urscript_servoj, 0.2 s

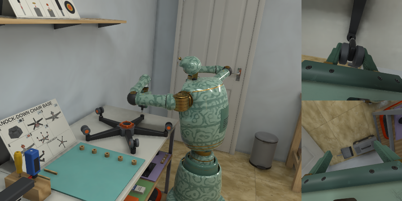R joints 60 113 -36 133 141 -104 60, 328 -429 160, 0 -1 -100, 0 100 -1, 110. L joints 99 19 -76 97 133 -131 44, 512 55 113, -1 2 -100, 98 18 0, 49. Torso joints 190. Base. Camera -477 1608 791, 48 -81 -32, -85 -53 7
servoj([1.0425, 1.9748, -0.6345, 2.3271, 2.4602, -1.8150, 1.0504]) # right
rq_move(0) # right
servoj([1.7359, 0.3355, -1.3270, 1.6919, 2.3240, -2.2819, 0.7750]) # left
rq_move(140) # left
set_torso([0.190])
set_base([0.000, 0.000, 0.0000])

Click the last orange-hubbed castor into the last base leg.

servoj([1.0444, 1.9761, -0.6364, 2.3268, 2.4607, -1.8141, 1.0482]) # right
servoj([1.7160, 0.3317, -1.3226, 1.6912, 2.2978, -2.2724, 0.7687]) # left
rq_move(164) # left
